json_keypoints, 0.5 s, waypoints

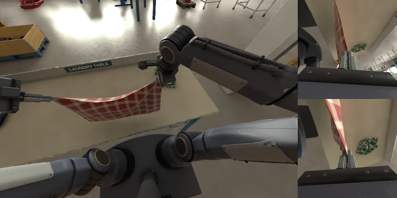R 348 -132 1221, 34 0 -94, 94 0 34, 2. L 347 361 1220, 28 -57 -77, 94 0 34, 2. Base. Head -12 57. Camera 40 -12 1570, 53 -11 -84, -20 -98 0
{"right": {"points": [306.6, -131.9, 1333.8, 337.2, -131.9, 1217.3, 357.8, -131.8, 1224.8]}, "left": {"points": [313.2, 429.6, 1312.2, 356.9, 360.9, 1223.3, 336.3, 360.8, 1215.9]}, "base": [0.0, 0.0, 0.000], "head": [-0.202, 1.002]}

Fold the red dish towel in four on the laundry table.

{"right": {"points": [301.3, -172.3, 1333.2, 332.6, -172.3, 1217.0, 351.7, -172.4, 1223.9]}, "left": {"points": [308.6, 389.2, 1312.7, 351.5, 320.5, 1223.5, 332.6, 320.4, 1216.8]}, "base": [4.2, 36.7, 0.001]}
